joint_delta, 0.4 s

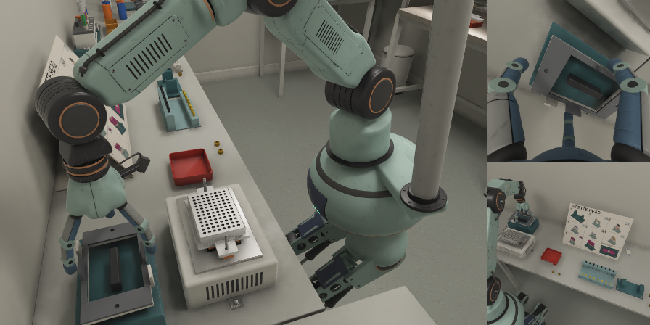R joints -27 33 75 -5 62 -71, 510 259 112, 1 0 -100, -17 99 0, 131, tips 0 -75 148, 63 37 149, -63 36 149. Torso joints 192. Base. Camera 351 721 587, -13 -80 -59, -99 16 0

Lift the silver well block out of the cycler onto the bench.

R487430553495520390509t500497499i504502498m496503498
